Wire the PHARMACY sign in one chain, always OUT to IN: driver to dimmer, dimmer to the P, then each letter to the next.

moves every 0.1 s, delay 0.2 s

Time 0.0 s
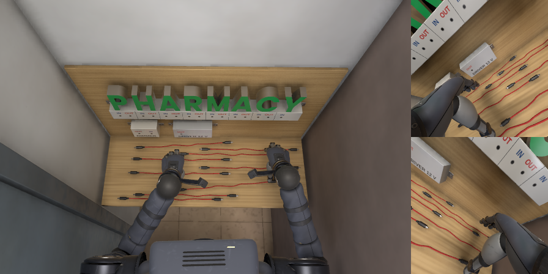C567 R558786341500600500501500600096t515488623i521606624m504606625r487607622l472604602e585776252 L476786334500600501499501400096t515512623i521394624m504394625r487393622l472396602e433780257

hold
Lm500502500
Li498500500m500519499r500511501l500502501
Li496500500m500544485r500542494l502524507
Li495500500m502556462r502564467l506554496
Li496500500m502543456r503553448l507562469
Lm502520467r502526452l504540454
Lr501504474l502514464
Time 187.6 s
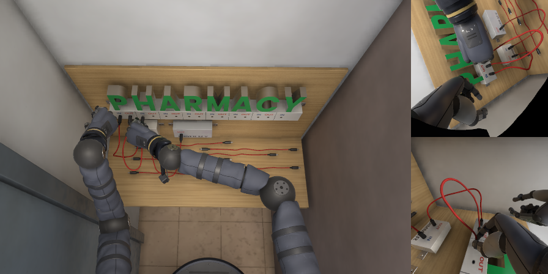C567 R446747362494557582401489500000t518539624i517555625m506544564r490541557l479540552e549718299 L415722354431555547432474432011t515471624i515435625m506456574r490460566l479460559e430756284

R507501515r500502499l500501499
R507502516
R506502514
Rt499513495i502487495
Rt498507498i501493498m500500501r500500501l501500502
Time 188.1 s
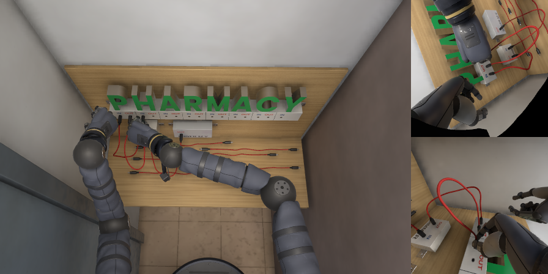C567 R447746363493557582401489500000t518539624i517555625m506545563r490543556l478542551e549718299 L415722353431555548432474432011t515471624i515435625m506456574r490460566l479460559e430756284

Rm500499503r500499503l501499503
hold
Ri500493498m500499504r500499503l500499503
R505502513
R504502510
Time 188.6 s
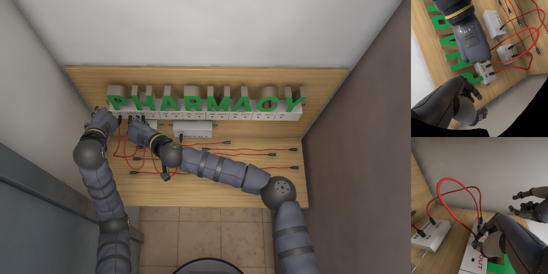C567 R447746363493558582401489500000t518538625i517555625m506544566r490542559l479541553e549717299 L415722353431555548432474432011t515471624i515435625m506456574r490460566l479460559e430756284

R503501506
R501500503
R500500500
R500500499t499509497
R500499499t499510497i501491497m500500499l501500499
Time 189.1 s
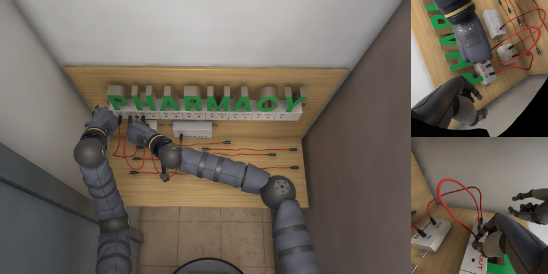C567 R447746363494557582401489501000t517538625i516555626m506544568r490542560l478540555e549718299 L415722354431555547432474432011t515471624i515435625m506456574r490460566l479460559e430756284

R499499499t500511496i502490496m500501498r500500499
Rt500510497i502491497m500500497r500501497l500501498
R500499499t499507498i501495498m500501498r500501498
Rr500500499l500500499
Rt499506498m500500501r500499501l501499500
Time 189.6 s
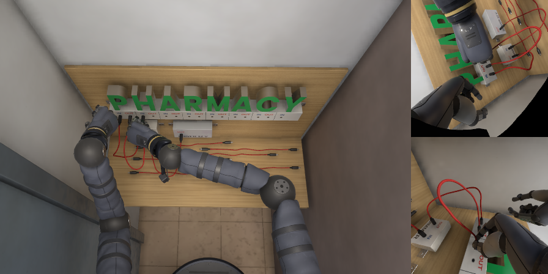C567 R447746363495557582401490501000t516538625i517555625m507544565r490542558l478541553e549718299 L415722355431555547432474432011t515471624i515435625m506456574r490460566l479460559e430756284

Rt499502499i500499499m500500502r500500502l501499502
Rt499494499i499507500m500499504r500500504l501499504
Rt499488499i499513500m500497505r500499503l500499503
Rt499488500i498513501m500498505r500499502
Ri499508500m500499504r500500502l500500502
Rt500497500r500500502l500500502
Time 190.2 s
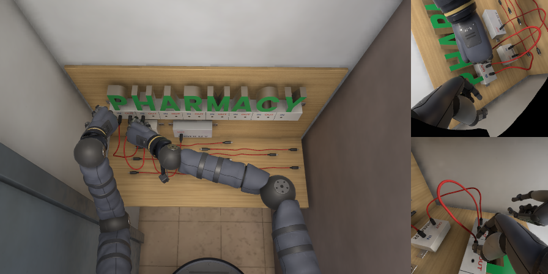C567 R446746362495557582401489501011t515528624i515566625m507542571r490541562l479539556e549718299 L415722354431555547432474432011t515471624i515435625m506456574r490460566l479460559e430756284

hold
Rm500501501r500500502l500500502
hold
Rr500500502
R500499500r500499501
R500497499
R501491493
R502486486
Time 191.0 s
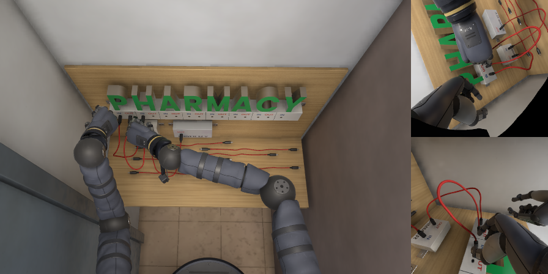C567 R446746363495557582401490501016t515525624i515569625m507543574r490541566l478539559e549718299 L415722354431555547432474432011t515471624i515435625m506456574r490460566l479460559e430756284

R506487473500502500500
R511493464500505500500e513502501
R520505471500511500500e511508500
R528517485499517499500e509515498
R532525493499519499500e507519497
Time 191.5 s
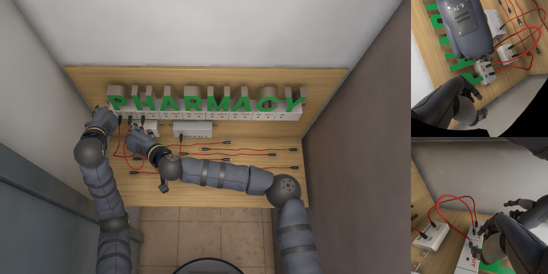C567 R450741350499557582401489506016t515525624i515569625m507543574r490540566l478539559e554718300 L415722354431555547432474432011t515471624i515435625m506456574r490460566l479460559e430756284

R534527496500520499500e507518497
R535531495500520499500e507520496
R535535493499519500500e506524494
R534538491499518499500e506524493
R533541491500517499500e505524492
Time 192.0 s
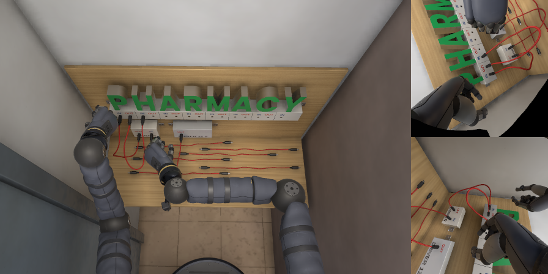C567 R469756346528558577409490540016t515525624i515569625m507543574r490540566l478539559e559730298 L415722354431555547432474432011t515471624i515435625m506456574r490460566l479460559e430756284

R531543491500516499500e504525491
R531543491499517499500e503525490
R530542494499518499500
R529541497500518499500
R528539499500519499500
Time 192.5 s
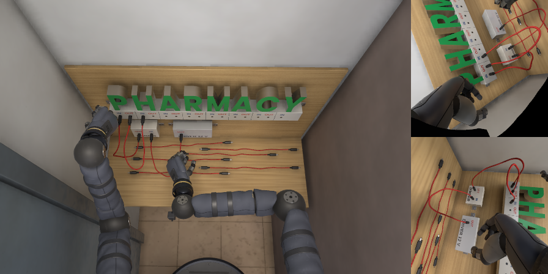C567 R488778341551558563426492567016t515525624i515569625m507543574r490540566l478539559e561743292 L415722354431555547432474432011t515471624i515435625m506456574r490460566l479460559e430756284

R526536501499519499500
R525534502499519500500e491515490
R524533503500519500500
R523531505500519499500
R522529506500518499500
